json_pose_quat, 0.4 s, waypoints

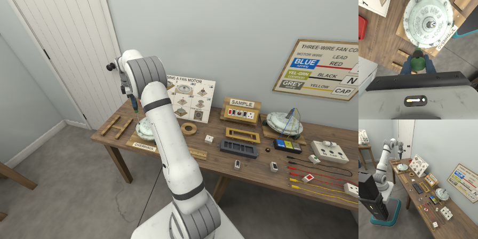R 692 -62 220, 0 0 -100, -97 26 0, 31. Base. Head -35 43. Camera -8 103 706, 60 -42 -68, -57 -82 0
{"arm": {"position": [0.692, -0.062, 0.220], "rotation": [0.000, -0.608, 0.794, 0.000], "gripper": 0.031}, "base": [0.000, 0.000, 0.000], "head": [-0.607, 0.744]}

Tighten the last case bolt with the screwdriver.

{"arm": {"position": [0.693, -0.062, 0.239], "rotation": [0.000, -0.681, 0.733, 0.000], "gripper": 0.022}, "head": [-0.603, 0.744]}
